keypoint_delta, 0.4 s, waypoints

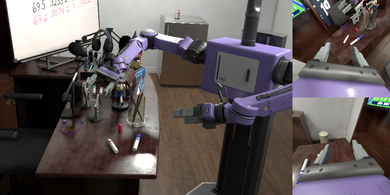R -177 475 1307, -32 21 -92, -92 -31 25, 69. L 152 471 1054, -83 34 45, 56 54 63, 69. Camera 690, 2 36 93, 100 -5 0

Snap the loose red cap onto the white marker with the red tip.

R497534451561565547573591492 L465540475503514486517481549
